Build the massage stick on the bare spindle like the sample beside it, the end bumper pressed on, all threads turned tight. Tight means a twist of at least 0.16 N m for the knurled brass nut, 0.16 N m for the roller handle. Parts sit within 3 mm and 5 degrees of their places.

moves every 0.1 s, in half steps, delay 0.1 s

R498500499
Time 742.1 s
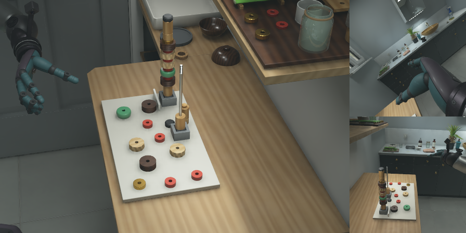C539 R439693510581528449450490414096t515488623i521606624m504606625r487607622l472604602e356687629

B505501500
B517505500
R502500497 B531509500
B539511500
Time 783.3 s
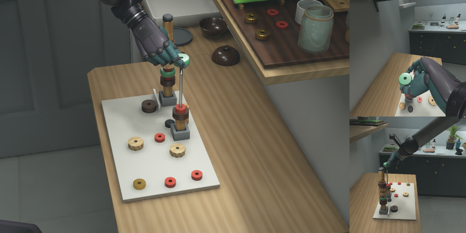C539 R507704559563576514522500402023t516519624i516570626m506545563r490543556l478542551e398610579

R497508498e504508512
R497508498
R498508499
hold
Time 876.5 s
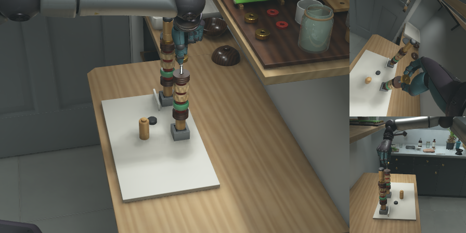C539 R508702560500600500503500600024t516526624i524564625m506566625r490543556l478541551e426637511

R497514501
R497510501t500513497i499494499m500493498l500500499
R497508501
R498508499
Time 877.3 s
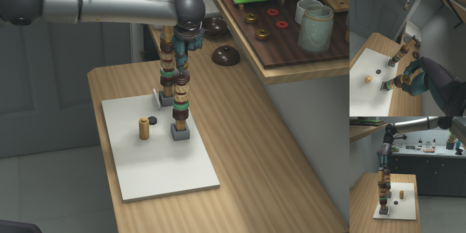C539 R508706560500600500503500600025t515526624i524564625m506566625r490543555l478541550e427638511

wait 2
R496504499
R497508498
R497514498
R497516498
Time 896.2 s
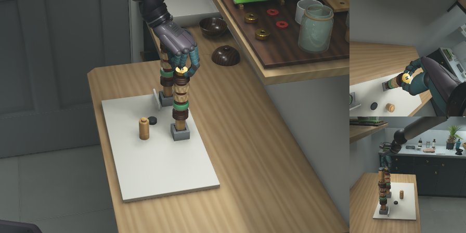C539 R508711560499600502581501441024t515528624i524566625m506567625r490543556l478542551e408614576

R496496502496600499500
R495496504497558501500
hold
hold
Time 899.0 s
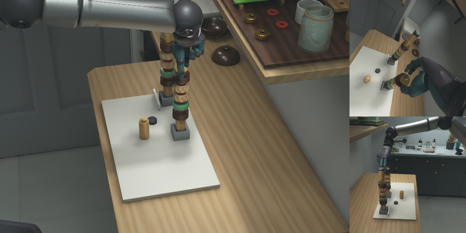C539 R509711560500600500506500600040t515519624i523575625m506574625r490541566l478539559e427640510

hold
hold
Rt500512500i500488500m500488500
hold
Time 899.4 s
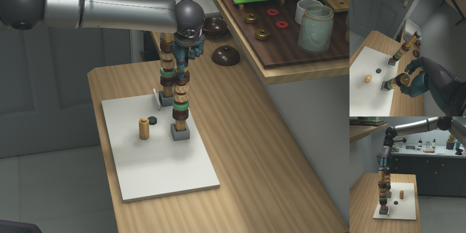C539 R509711560500600500505500600034t515522625i523572626m506571625r490541566l478539559e427640510

Rt500505500i500494500m500495500
Rt500505498i500501499m500501498r500500499
Rt501514495i499498498m500497497r500500497l501501498
Rt502521493i499493497m499492496
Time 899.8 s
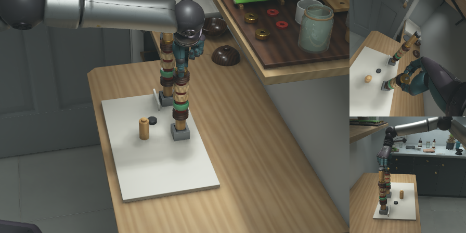C539 R509711560500600500505500600027t515526624i524568625m506568625r490541565l478539559e427640510

R497498501500524500500t501518494i499491497r500500497l501501497
R497498501500566500500t501519494i499488497m500488496r500500497
R498496499498606499500t501518495l500500498
R497498498498628499500m500489497r500500497l500500498
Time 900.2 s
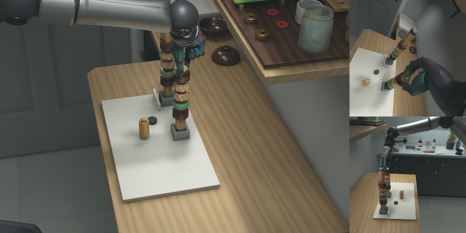C539 R509711561499600499533501594024t514528623i524567625m506567624r490541561l479540555e422633509

R497498498501634498500t504519494l500500498
R497500498501630498500
R497500498501622498500t505521494i498491498r500501497l500501498
R497498498499612497500
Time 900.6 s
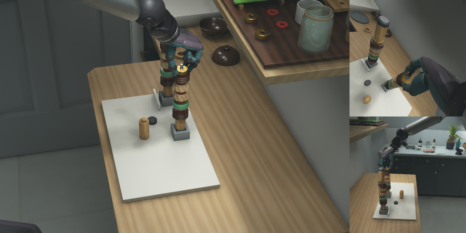C539 R508711561499600500588501548024t514527624i524566625m506566625r490541558l479540553e413614525

R499498497499606497500
R499498497499600497500m500491497r500501499l500501499e475478682
R498498499499600497500e480500671
R498498499498600499500
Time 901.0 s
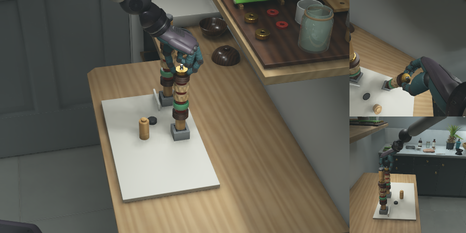C539 R508711560499600501600501492024t514528624i524566625m506566625r490542557l478542551e408609554

R498498499498606499500r499501499
R500496500496618499500
R500496500496630499500
R499496502496638499500
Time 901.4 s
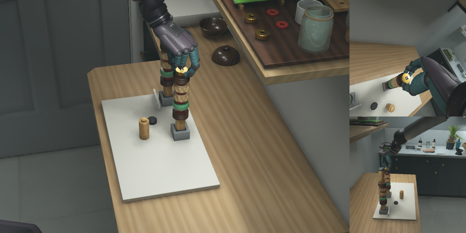C539 R509711560499600502575502434024t515528624i524566625m506566625r490543556l478542551e408616578

R498496503496620499500
R496496502497580501500
hold
hold
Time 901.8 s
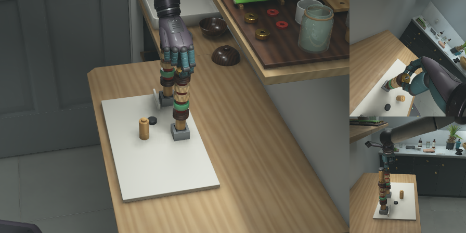C539 R509711560500600500531500405024t515528624i524567625m506567625r490543556l478542551e414627588

R496498499
hold
Rt503516495i498491497m500492497
R498498499500494500500t501506499i499497499m500497499
R498498499500484500500t500499500i500501500m500501500
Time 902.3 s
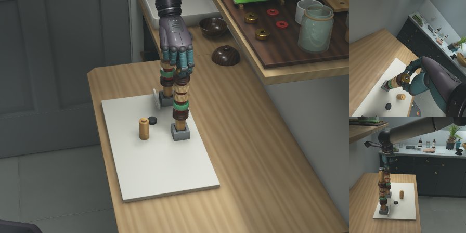C539 R509711560500600500530500404024t515528624i524567625m506567625r490543556l478542551e414628588

R498496499500450500500t500497500i500503500m500503500
R498498499500412500500t500496500i500505500m500505500
R497498498501384498500t500493500i500507500m500507500r500498503l500499501
R494500498501370498500t500495500i500504500m500505500r500498506l501497503
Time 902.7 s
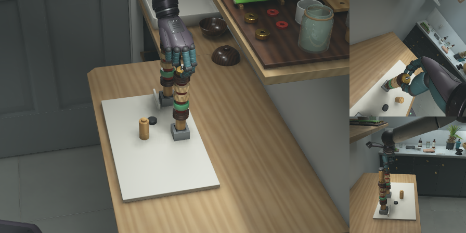C539 R509711561499600500551500414031t515524624i524570625m506570625r490543556l478542551e411623586

R496498499501376498500m500502500r500499504l501497504
R496498499499386497500r500500503l501499505
R497496501499394497500r500500502
R497494501499400497500l500501503e514482330
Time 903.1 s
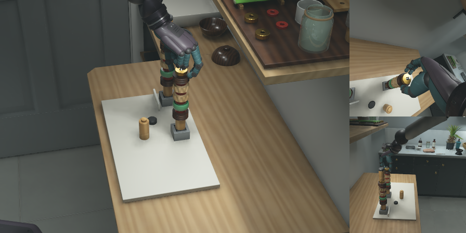C539 R508711560499600500594501466040t515519624i524574625m506575625r490541561l479539556e408611567

R498492499501402498500r500500502l500500502e516502332
R499492497502402497500r500500502e521522328
R499494497504396498500r500500502
R499492497504388498500r500500502l501500501
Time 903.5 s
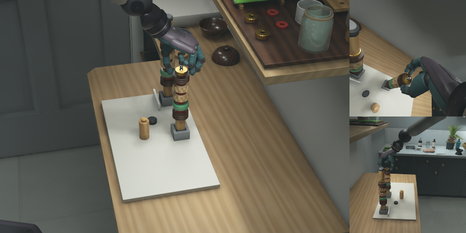C539 R508712561499600498596502529040t515519624i524574625m506575625r490541564l478539559e411611533

R501490496504378498500
R501490496506370499500
R499492494504364501500
R499494494504368501500
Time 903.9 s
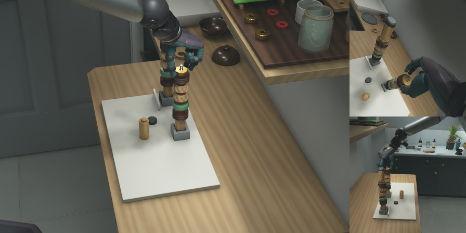C539 R508711561500600498563502577040t515519624i524574625m506575625r490541566l479539560e417623515

R497498493504402501500
R496500495504444501500
R495500497502476501500
hold
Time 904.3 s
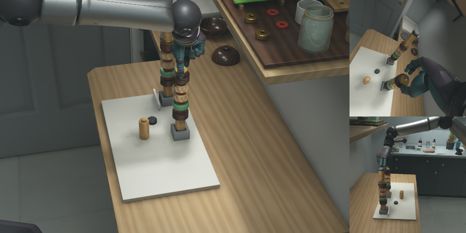C539 R509711561501600500509500600040t515519624i524574625m506575625r490541566l479539560e427639510

hold
hold
Rt500510500i500490500m500489500
Rt500512500i500489500m500488500
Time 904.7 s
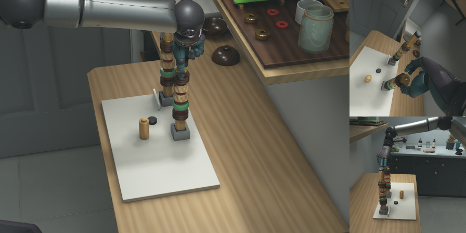C539 R509711560500600500505500600039t515520624i524574625m506574625r490541566l479539560e427640510

Rt500511500i500489500m500489500
Rt501504499i499499499m500499499
Rt502513496i498496498m500497497r500500498l500500498
Rt503522493i498492497m499493496r500500497l500500497
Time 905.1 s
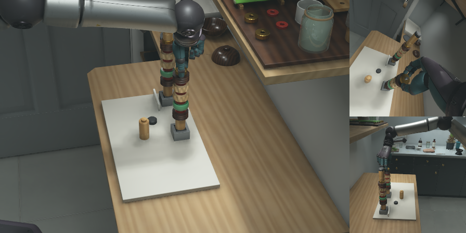C539 R509711560500600500505500600026t515525625i524567625m506566626r490541566l479539560e427640510

R497498501500520500500t502521493i499490497m499491496r500500497l501500497
R497498501500562500500t502521493i499487497m500489496r500500497l501501497
R498498499500602500500r500500497
R495498497500628500500t503520494l500500498
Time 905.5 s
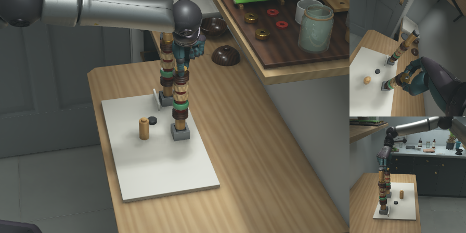C539 R509711561500600500523500597023t514528624i525567625m506566625r490541562l479540556e423633509

R497498498501634498500r500501497l500500498
R497500498499630497500
R497500498499622497500t504522493r500501497l500501498
R498500496499614497500
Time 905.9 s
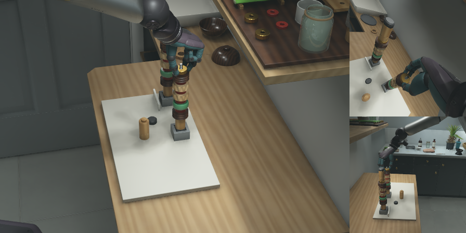C539 R508711561499600500577501563023t514527624i525566625m506565625r490541559l479540554e414618519

R498498496501606498500e470454686
R499498497499600497500m499491497r500501499l500501498e475478679
R498498499498600499500e480498671
R498498499498600499500
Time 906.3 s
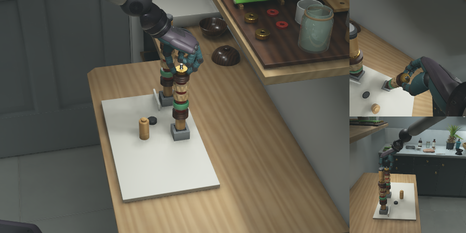C539 R508711560499600501600501507023t514528624i525566625m506565625r490542557l478541552e409609546

R498498499498606499500
R498498499497618501500
R500496500496630499500
R499496502496636499500t506522493i497488496
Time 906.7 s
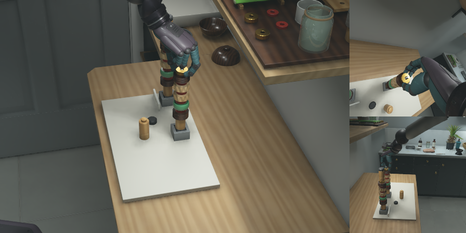C539 R509711560499600502582502442023t513528624i525566625m506565625r490543556l478542551e408616578

R498496503496622499500
R495496504497582501500
hold
R494496501499516502500
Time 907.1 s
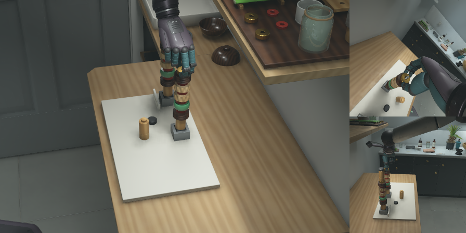C539 R509711560501600501536500407023t516527624i524567625m505565625r490543556l478542551e413626587

hold
hold
Rt502522493m500492497
hold
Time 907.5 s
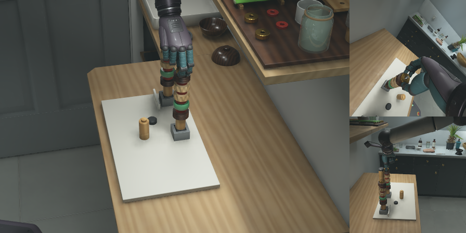C539 R509711561500600500530500404023t516527624i524567625m505565625r490543556l478542551e414628588

hold
hold
R499496497
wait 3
R496496499500494500500t502519495i498489497m501494498
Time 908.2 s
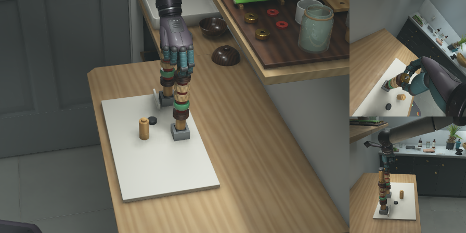C539 R509711560500600500530500404023t515527624i524567625m505565625r490543556l478542551e414628588

R496496499500482500500t501508498i499495499m500497499
R496496499500446500500t500499500i500501500m500501500
R497496498501410498500t500497500i500503500m500503500
R495496497501382498500t499496500i500504500m500505500
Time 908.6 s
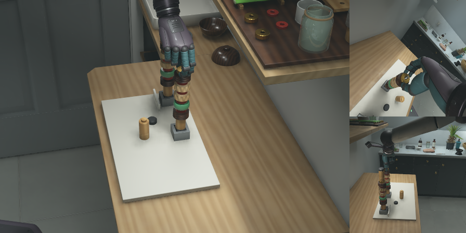C539 R509711561500600500545500411026t516526624i524569626m505566625r490543556l478542551e413625587

R495498497501370498500t499493500i500507500m500508500r500499502l500499503
R496500499500376500500t499495500i500504500r500498506
R497498501499386497500t500497500l501498506
R497496501499396497500m501501500l500499504
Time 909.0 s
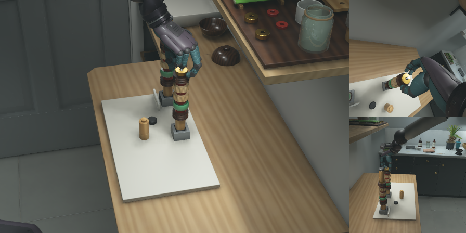C539 R508711560498600500592501461040t515519624i524574626m506574625r490541560l478541553e408612572

R498494499501400498500r500500502l500500503e513486332
R498494499501404498500r500500502l500500502e517504333
R499494497502402497500r500500502e522526329
R498494499504394498500r500500502l501500501
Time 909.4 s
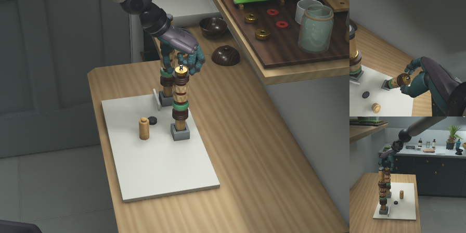C539 R508711561499600498597501523040t515519624i524574626m507574625r490541564l478540558e410610540

R499494497503386499500r500500502l501500501
R501490496506376499500
R501490496506370499500
R499492494506366499500
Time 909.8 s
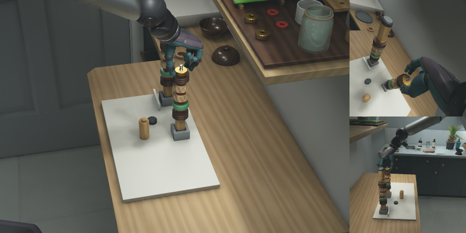C539 R508711561500600498562502579040t515519624i524574626m507574625r490540566l479540559e417623514

R499496494504370501500
R496500495504406501500
R496500495503448502500
hold
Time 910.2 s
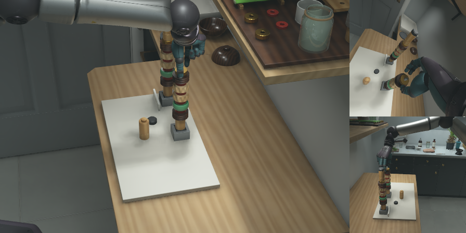C539 R509710561501600500508500600040t515519624i524574626m507574625r490540566l479540559e427639510

hold
hold
R497500501
R497500501
hold
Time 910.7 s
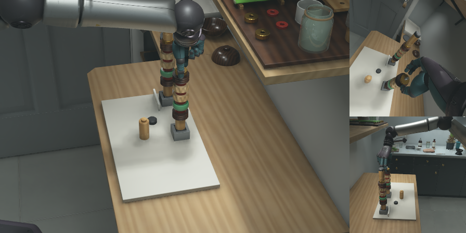C539 R509710560500600500506500600040t515519624i524574626m507574625r490540566l479540559e427639510

R496500502
R496502502
hold
hold
hold
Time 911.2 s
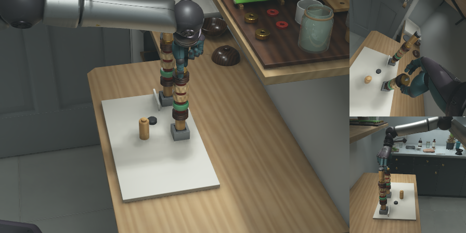C539 R508711561500600500506500600040t515519624i524574626m507574625r490540566l479540559e427640510

R498498499t500505500i500495500m500496500
Rt500512500i500487500m500489500
Rt500512500m500489500
Rt500504499i500497499m500498499
Rt502519494i498492497m499495497r500500498l500500499
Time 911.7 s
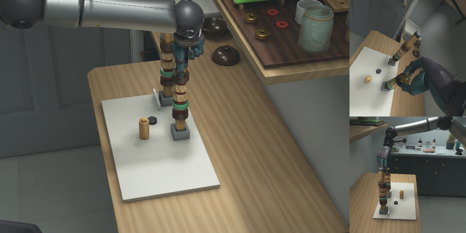C539 R508711561500600500506500600026t515525625i524566626m507565626r490540566l479540559e427640510

Rt504535486i497485494m499488494r500500497l500500497
R497498501500504500500t505541481i497479492m499482492
R497498501500538500500i497478492r500500497l501500498
R498498499498580499500t505540481i497476491m499480491r500500497l501501498
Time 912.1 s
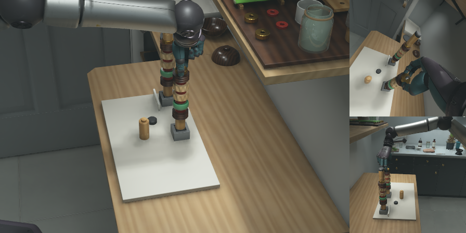C539 R508711561500600500506500600023t515529624i524567625m506566624r490540563l479540557e427640510

R497498498498614499500i496476491l501501498
R496498499500630500500m500480491r500500497l500500498
R496500499501630498500t507540480l500500498
R497500498501626498500r500501497l500500498
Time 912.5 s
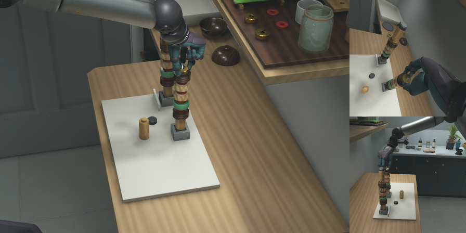C539 R508711561499600499556501583022t514529624i524565625m504566624r490540560l479540554e418626512

R498500496499618497500
R498498496499608497500l500501498
R498498496499602497500r499501499e472462679
R497498498498598499500e478486671
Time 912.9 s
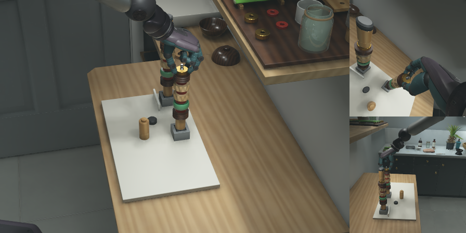C539 R508711561499600500596501529022t514529624i524565625m504566624r490541557l479541552e411611535

R498498499498598499500
R498498499497598501500r500501499
R498498499497610501500
R498496499497620501500
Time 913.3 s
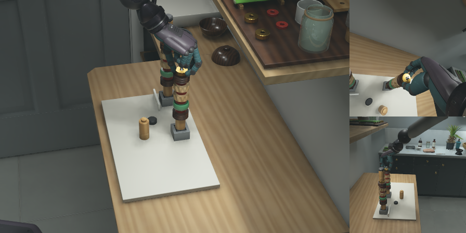C539 R508711561500600502595501468022t514529624i524565625m504566624r490542556l478541551e407611569

R497496501496620499500e518574623
R498496503496612499500
R497496501497596501500
R496496499497578501500
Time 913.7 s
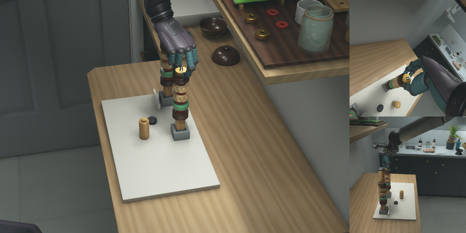C539 R509711561501600501556500417021t509529623i524564625m504567625r490543556l478541551e411623585

R496496499499552502500t515540481i496480492m501478490
Rt517537483i497482493m501479491
Rt518537483
Rt518536484
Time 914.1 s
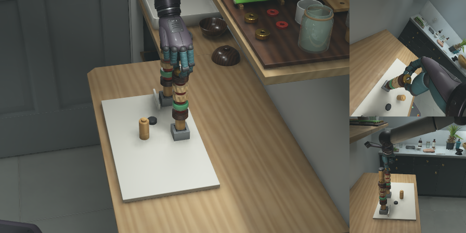C539 R509711561501600500531500405021t506529623i524563625m507568625r490543556l478541551e414627588

Rt518535484i495483493m498480491
Rt518533486i495484494m498481492
Rt518532486
Rt519534485
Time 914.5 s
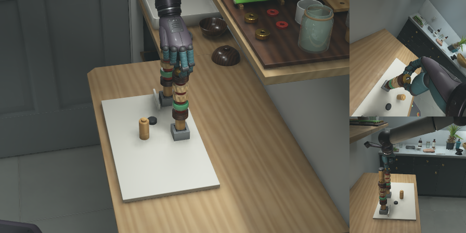C539 R509711561500600500530500405022t511528624i525563625m507568625r490543556l478541551e414628588

Rt509533485
R496498499t495500501i500501501m500499500
R494496501t490481506i502507502m500511504
R494496501500478500500t491479506i502508502m501514504
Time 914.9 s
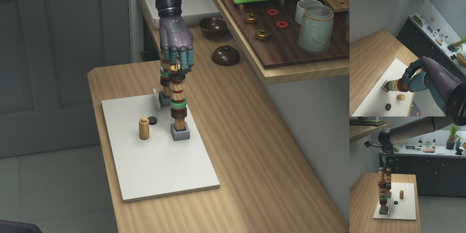C539 R509711560500600500530500404000t524547618i522556623m507557621r490543556l478541551e414628588

R494498501500448500500t492477505i502509501m500513502
R491498503502422501500t492471505i501511501m500511501r500498502l500499502
R489500505502408501500t490468504i500509500m500504500r500498506l500498505
R488500507500424500500t488465504m500501500r500500505l500499504
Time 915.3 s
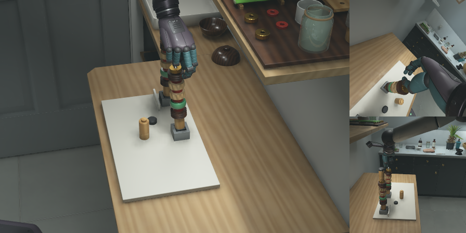C539 R510710559500600500549500413015t523541619i525568625m507573625r490542557l478541551e411623585

R486500510500452500500t486462504i499503500r500500503
R484500509t484460503r500500502l500500502
Rt483457502r500500502
Rt483456501r500500502
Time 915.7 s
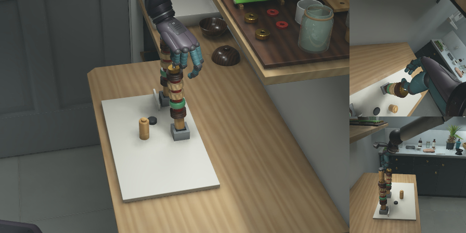C539 R511710560501600500574499433024t521535621i524574625m507574625r490541562l478540556e408616580

Rt483455500r500500502l501500502
Rt482455499r500500502
hold
Rt482457498r500499501l500500501
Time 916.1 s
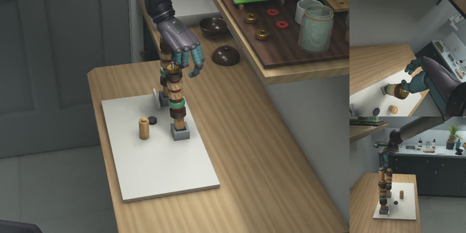C539 R511709559502600500575499434026t519533622i523574625m507574625r490541565l479540558e408616579

Rt492483502i500489500m499488500r500499501
Rt495489502
Rt495491502i500490500m500493500
Rt494493504m500496500
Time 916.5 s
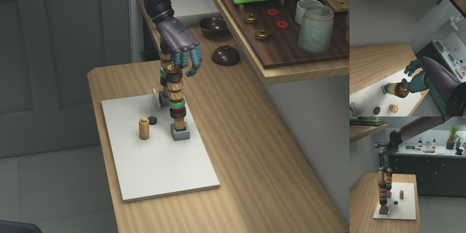C539 R510710560501600500575499434012t521539621i524566625m506565625r490540566l478540559e407616580

Rt494493502i499494499m500493498r500500499
Rt496509496i498486495m499485494r500500497l501500498
Rt498521488i497480492m499481491
R492500497500498500500t497513494i498488495m499490495r500500497l501500497
